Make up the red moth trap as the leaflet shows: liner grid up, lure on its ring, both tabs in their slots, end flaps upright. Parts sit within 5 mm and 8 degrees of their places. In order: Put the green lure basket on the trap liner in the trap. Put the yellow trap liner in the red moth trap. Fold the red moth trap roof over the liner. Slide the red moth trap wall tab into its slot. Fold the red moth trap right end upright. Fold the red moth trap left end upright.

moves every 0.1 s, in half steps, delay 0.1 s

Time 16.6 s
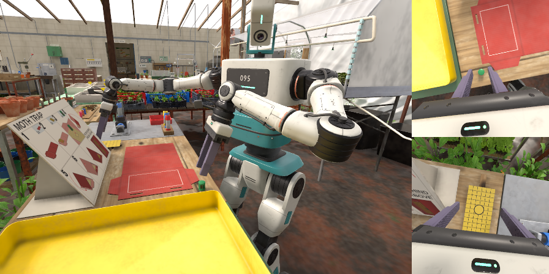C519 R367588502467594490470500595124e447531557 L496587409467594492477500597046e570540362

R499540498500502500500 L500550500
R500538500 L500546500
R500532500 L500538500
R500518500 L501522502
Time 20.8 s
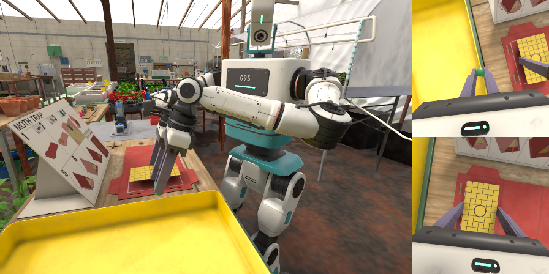C519 R452594422467594490471500596100e446541498 L468579373467594493479500598023e563532363

hold
hold
R497514499
R496528498
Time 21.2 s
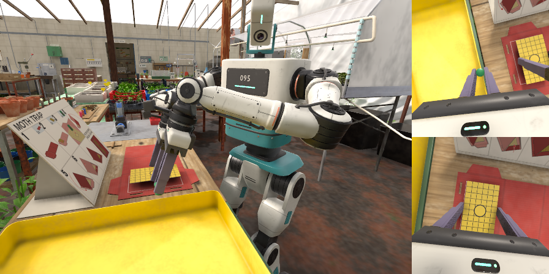C519 R452595422468594490471500596100e446541498 L469579373467594493479500598023e563532363

R499530498
R500520500500500500513
R500510500
hold
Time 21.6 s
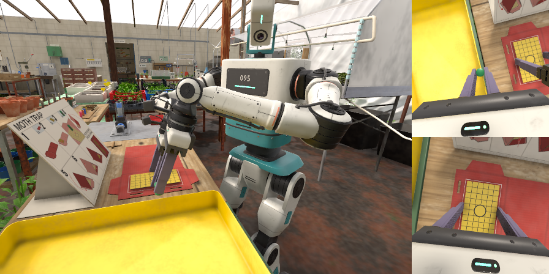C519 R452600422468594490471500596105e447543498 L469579373467594493479500598023e563532363

hold
R500496500
R500476500
R499454506502500499460 L498500504
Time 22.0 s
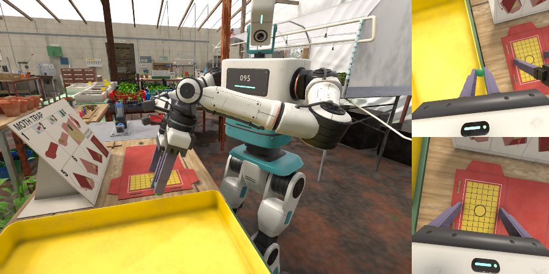C519 R452598422468594490471500596113e447542498 L469579373467594493479500598023e563532363

R492446527501500497460 L494504523500498500500
R481454555502498496460e474464548 L486506548
R472472581504498492500e468460579 L476510576500496500500
R468490597505496489460e474472599 L471512594500494500500
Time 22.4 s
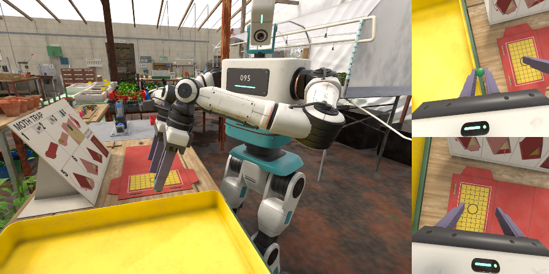C519 R448588432471595491470500595073e442535508 L465581383467594492477500597023e558532366

R467498603505496489460 L468514600500494500500
R467498606507496488460 L467514603498496501500
R466498604507496488460 L467514603501496502500
R466500604505496489460 L470514599501494502500
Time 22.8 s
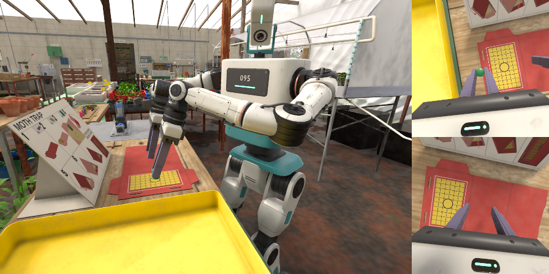C519 R441588455479597494466499594045e440532533 L458584406467594491474500596023e545534375

R466498604505496489460 L474518587
R467498606505496489467 L478524572500498500500
R466498604505496489500 L485532543500498500500
R466498604505496489500 L493536522
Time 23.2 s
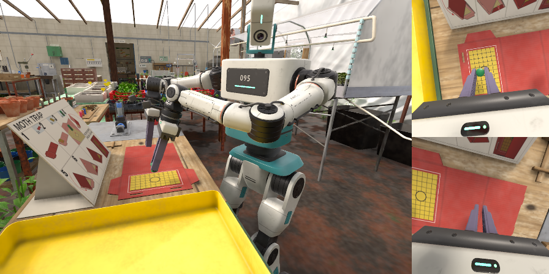C519 R432587481488599496463499593000e446527556 L453590421467594489471501596023e536537385

R466498604507496488500 L497524507
R466498601506496491500
R469508595506496491500 L500500500
R472518585505496489500
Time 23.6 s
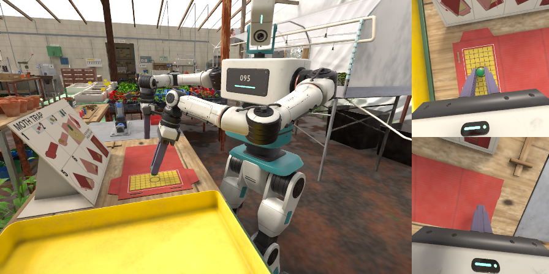C519 R426588500494600499460498592000e455521572 L453592422467594490471500596023e536538386

R477534570507494488500
R483546554507494488500
R489548538506496491500
R492540524504498495500
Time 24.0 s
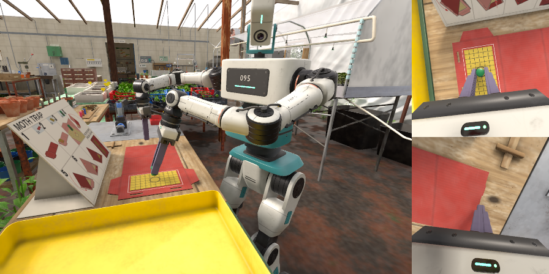C519 R422596513503600503456498590000e458520575 L453592422467594490471500596023e536538386

R496532512
R498526504502500499500
R498514501
R500504500
